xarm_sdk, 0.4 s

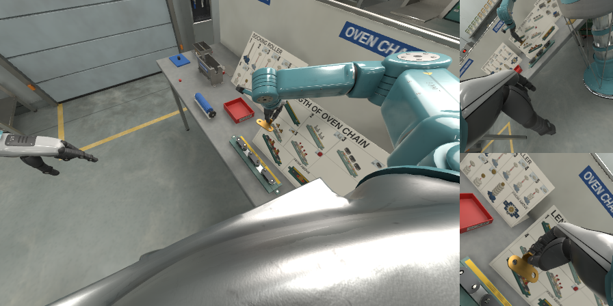R 433 -344 204, 0 0 -100, 32 -95 0, 0, tips 15 39 124, 24 52 126, 6 53 125. L 468 307 244, 0 0 -100, -3 100 0, 59, tips 15 4 124, 15 -97 125, 6 -44 74. Base. Camera 98 -28 641, 49 -21 -85, -40 -92 0
right.set_servo_cartesian([432.7, -343.8, 203.8, -180.0, 0.0, 18.7])
right.set_gripper_position(0)
right.move_thumb(14.6, 38.7, 124.1)
right.move_index(23.5, 51.8, 125.8)
right.move_middle(6.1, 53.1, 125.3)
left.set_servo_cartesian([467.9, 306.7, 243.6, 179.9, 0.0, -178.0])
left.set_gripper_position(523)
left.move_thumb(14.5, 3.7, 124.3)
left.move_index(14.6, -97.1, 125.4)
left.move_middle(6.2, -43.5, 74.0)
base.move(0.0, 0.0, 0.0)

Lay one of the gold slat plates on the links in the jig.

right.set_servo_cartesian([429.9, -297.8, 114.2, -180.2, 0.2, 12.5])
right.move_thumb(17.6, 56.9, 117.1)
right.move_index(20.9, 41.5, 121.6)
right.move_middle(5.2, 45.5, 120.8)
left.set_servo_cartesian([467.8, 306.8, 243.4, 180.0, 0.0, -178.0])
left.set_gripper_position(524)
left.move_thumb(14.6, 3.7, 124.4)
left.move_index(14.7, -96.2, 125.5)
left.move_middle(6.3, -43.6, 73.5)
base.move(0.1, 0.1, 0.0)
